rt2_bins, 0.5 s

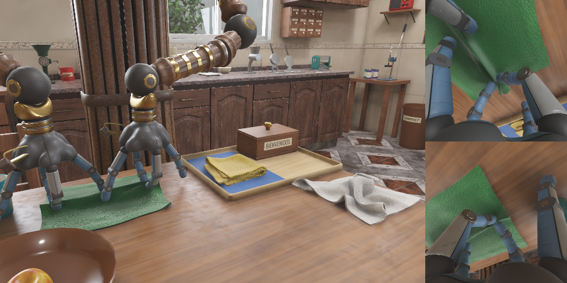R 423 -331 30, 0 3 -100, -99 -16 -1, 2, tips 0 -13 174, 124 0 174, 0 8 173, -116 0 177. L 433 -103 30, 0 -2 -100, -99 -17 0, 7, tips 0 14 174, 116 0 177, 0 -12 172, -116 0 177. Base. Camera 1167 -307 389, -83 47 -30, 49 87 0

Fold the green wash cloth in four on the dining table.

0 139 128 157 129 130 128 255 128 128 128 128 128 128 128 127 128 128 128 128 134 128 158 128 126 126 255 128 127 129 128 128 128 127 129 128 128 128 128 128 128 128
